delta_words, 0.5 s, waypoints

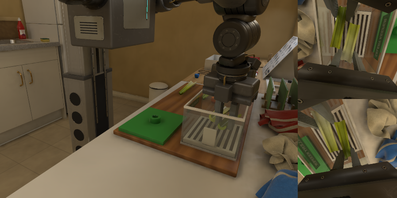R 197 225 447, 9 99 11, 74 1 -67, 21. L 232 224 544, -9 99 -11, -77 0 63, 34. Base. Camera 318, 1 35 94, 100 -3 0

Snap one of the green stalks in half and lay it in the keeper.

R down 33 away 1 tipaway 0 open 15 L left 1 down 34 tipaway 0 open 15 B500500500
